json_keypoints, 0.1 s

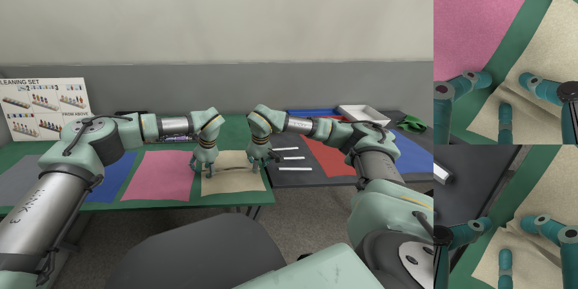R 427 -310 17, -3 -14 -99, 20 97 -14, 42, tips 0 -26 147, 25 14 146, -28 16 147. L 472 -84 18, 3 13 -99, 75 -66 -7, 40, tips 0 26 147, 24 -14 146, -26 -15 147. Base. Head -17 43. Camera 105 -27 507, 70 -22 -68, -30 -96 0
{"right": {"points": [430.3, -293.9, 136.1, 421.1, -340.1, 21.5, 433.4, -280.1, 13.0], "thumb": [0.0, -26.4, 146.5], "index": [24.6, 14.0, 146.1], "middle": [-28.0, 15.8, 146.6]}, "left": {"points": [468.4, -100.1, 136.4, 494.0, -103.6, 15.4, 449.2, -64.3, 19.6], "thumb": [0.0, 26.1, 147.0], "index": [23.9, -13.5, 146.5], "middle": [-25.7, -15.5, 146.9]}, "base": [0.0, 0.0, 0.000], "head": [-0.300, 0.750]}

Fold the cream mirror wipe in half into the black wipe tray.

{"right": {"points": [430.4, -292.1, 134.6, 422.1, -331.2, 19.1, 431.4, -285.7, 12.5], "thumb": [0.0, -21.6, 146.4], "index": [17.8, 10.5, 146.0], "middle": [-17.9, 10.2, 146.6]}, "left": {"points": [467.8, -101.9, 135.0, 488.8, -100.9, 14.6, 453.8, -70.2, 17.8], "thumb": [0.0, 21.2, 146.9], "index": [19.4, -10.8, 146.4], "middle": [-18.1, -10.4, 146.8]}, "head": [-0.302, 0.750]}
